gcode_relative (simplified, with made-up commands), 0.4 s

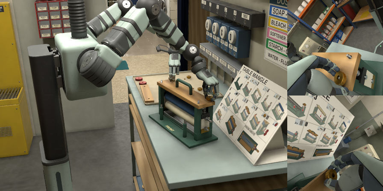R 533 -198 1059, -2 -2 -100, 40 -92 1, 17, tips 11 24 104, 21 51 105, 5 55 105, -8 36 47. L 495 97 1058, -4 -3 -100, 39 92 -4, 37, tips 12 -15 104, 20 -64 105, 5 -64 105, -8 -34 55. Base. Camera -152 -1341 1605, 30 88 -38, 94 -34 -3

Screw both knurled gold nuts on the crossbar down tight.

T1 G91 G1 X0.0 Y0.0 Z0.0 A0.0 B0.0 C0.0 S19.8
T1 M100 (thumb) -12.0 -31.5 14.0
T1 M100 (index) 3.2 16.0 6.3
T1 M100 (middle) 0.5 18.9 8.7
T2 G91 G1 X0.0 Y0.0 Z0.0 A0.0 B0.0 C0.0 S36.9
